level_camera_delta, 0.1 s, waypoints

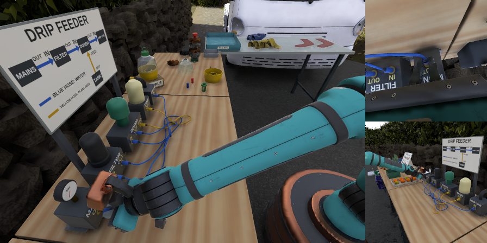R -221 476 190, -76 65 9, -12 0 -99, 13. Camera 1308, -2 64 77, 100 4 0

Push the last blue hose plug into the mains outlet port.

R490499501500500500487
